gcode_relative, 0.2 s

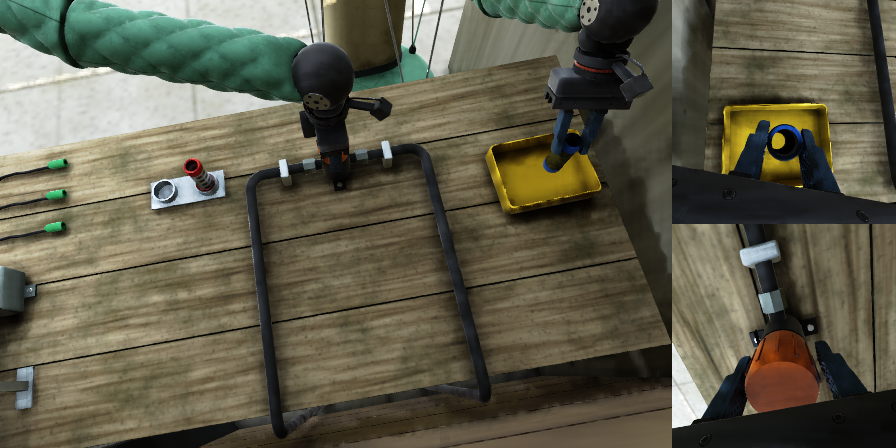R 590 -217 86, -1 0 -100, 100 -5 -1, 64. L 704 158 137, 51 -13 -85, -25 -97 0, 31. Camera 980 -245 809, -32 0 -95, 20 98 -6

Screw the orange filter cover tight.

T1 G91 G1 X0.1 Y0.7 Z0.2 A0.1 B-0.1 C22.1 S64.0
T2 G91 G1 X0.0 Y0.0 Z0.0 A0.0 B0.0 C0.0 S20.0
